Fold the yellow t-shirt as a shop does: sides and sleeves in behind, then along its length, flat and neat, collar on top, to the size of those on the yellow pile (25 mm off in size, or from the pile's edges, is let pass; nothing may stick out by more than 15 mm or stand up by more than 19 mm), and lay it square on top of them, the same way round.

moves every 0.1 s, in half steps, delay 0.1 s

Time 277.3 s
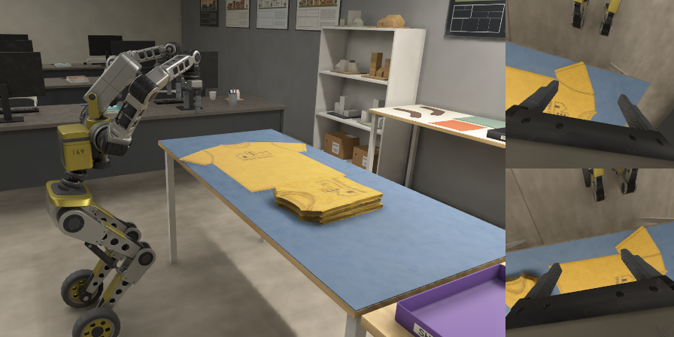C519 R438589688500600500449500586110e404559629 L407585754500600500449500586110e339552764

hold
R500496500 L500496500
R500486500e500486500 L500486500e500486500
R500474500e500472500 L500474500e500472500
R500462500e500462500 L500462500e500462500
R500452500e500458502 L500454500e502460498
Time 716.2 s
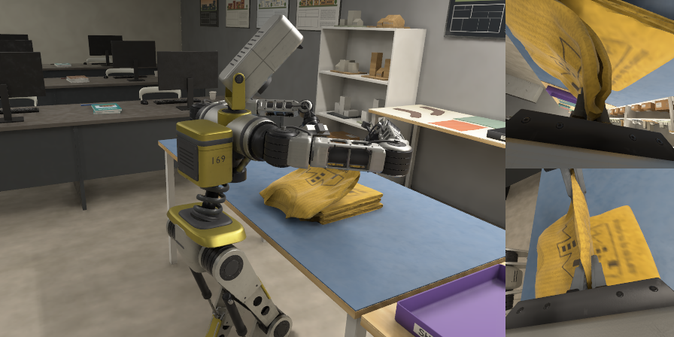C519 R589622613455573552583512554008e596583514 L573622639529573438583512554008e485583683

R521522514 L521522514498498500500
R519524512 L521522512
R519522512 L519522512500500502500
R519520512500500502500 L519522512500500502500
R517520512 L519520512
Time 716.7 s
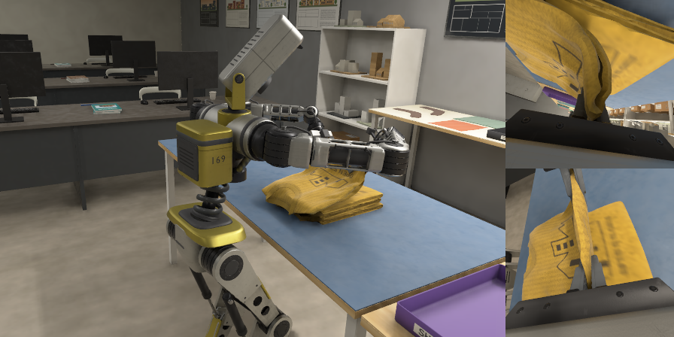C519 R595628617455573552583513554008e596585520 L578628642528572437583513553008e490586681

R517520510 L517520510
R517518510 L515518510
R515518510 L513516509
R513516509 L515516510
R513514509 L515514510
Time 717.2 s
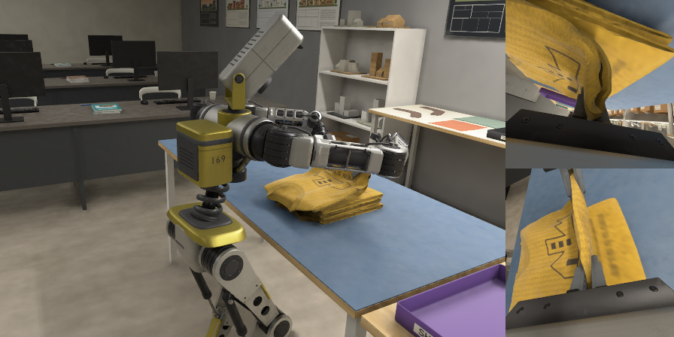C519 R599633620454572552583514554008e596588525 L582633645529572437583514554008e494589678

R513514507 L513514507
R511512507 L511514507
R509512507 L509512507
R510510505 L509510507
R508510505 L510508505
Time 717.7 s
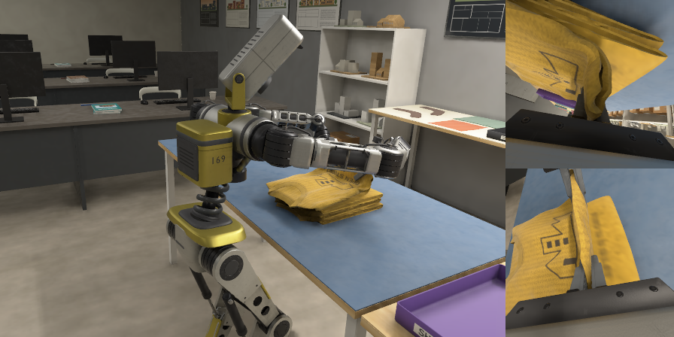C519 R602637622454572552583514554008e595590529 L586637647529572437583514554008e498590676

L506504503
L502502502
hold
R502500500
hold
hold
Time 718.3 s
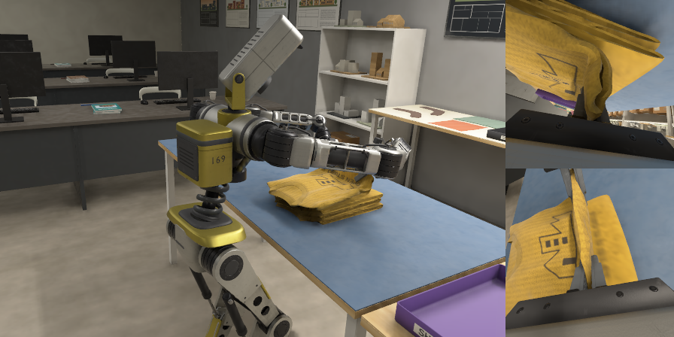C519 R603638622454572552583514554008e595590530 L587638648529572437583514554008e499591675

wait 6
R504502502 L504502502
R506504503 L506504505500498502500
R508506505498500502500 L510506505
R511508507 L512508505498500502500
R513510507498498502500 L513510507498500502500
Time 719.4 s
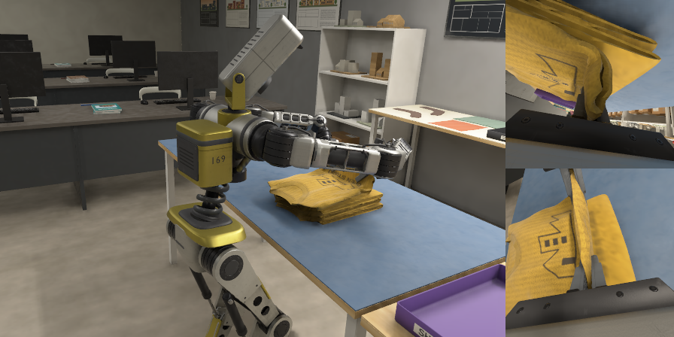C519 R604638623454572551583515554008e595591532 L588638648529572437583514554008e501591674

R515510508 L515510508
R517508510500500502500 L517508508500498502500
R515508510498500504500 L515508508500498504500
R515508508 L515508510
R513506507 L513506509498498502500
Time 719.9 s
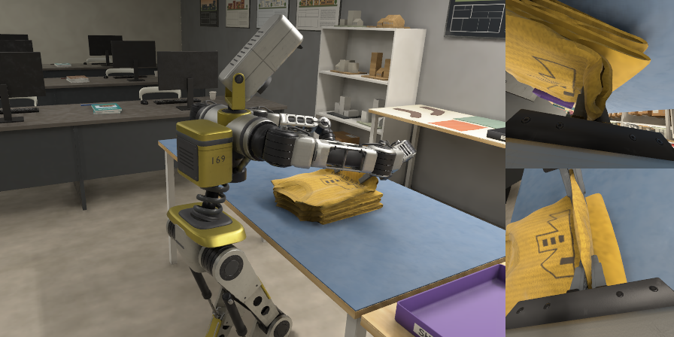C519 R608641625452572550582517554008e593592539 L591641650527572436582517554009e507592668

R509506507500500502500 L512504505
R508504505 L510506503500500502500
R506502503 L506504503
hold
hold
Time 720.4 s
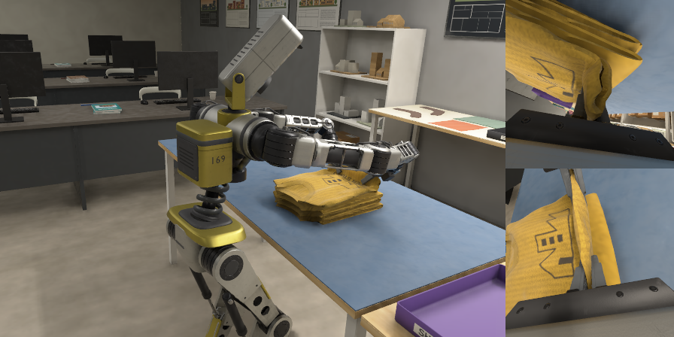C519 R611642626451572550582519554008e592592544 L594642652526572435582519554009e513592662

hold
hold
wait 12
R502496500500498498514 L502496502502498498513
R502492502502498496530 L504492502502500496529
R504488504505500492500 L506488503505500490500
